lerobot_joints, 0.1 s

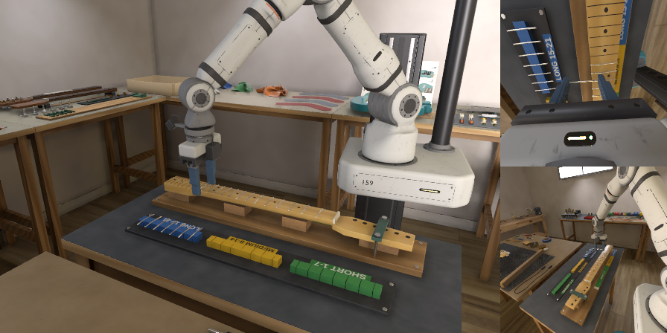R joints 49 38 99 -3 46 -129, 413 -419 92, -6 1 -100, -99 14 6, 54. Torso joints 542. Base. Camera 1168 -18 456, -88 -32 -35, -35 94 0
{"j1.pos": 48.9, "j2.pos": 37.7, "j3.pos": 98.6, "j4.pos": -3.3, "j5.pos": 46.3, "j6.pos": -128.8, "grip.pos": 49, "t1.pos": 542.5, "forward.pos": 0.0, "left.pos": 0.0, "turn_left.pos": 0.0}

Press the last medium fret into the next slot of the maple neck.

{"j1.pos": 52.9, "j2.pos": 38.1, "j3.pos": 98.8, "j4.pos": -4.8, "j5.pos": 46.3, "j6.pos": -131.7, "grip.pos": 40, "t1.pos": 542.5, "forward.pos": -0.1, "left.pos": 0.0, "turn_left.pos": 0.0}
